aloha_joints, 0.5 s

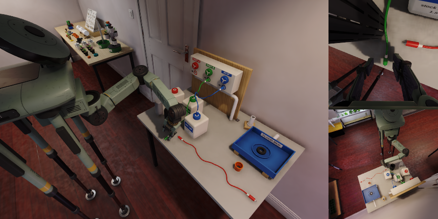R joints -25 102 95 113 75 99 -111, 586 -163 60, -11 30 -95, 38 -87 -32, 50. Torso joints 614. Base. Camera 316 -769 864, 29 68 -67, 89 -45 -7
[-0.437, 1.772, 1.651, 1.978, 1.316, 1.733, -1.936, 0.42, 0.614, 0.000, 0.000, 0.000]

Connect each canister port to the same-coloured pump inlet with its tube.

[-0.503, 1.711, 1.672, 2.030, 1.396, 1.647, -1.831, 0.29, 0.614, 0.000, 0.000, 0.000]
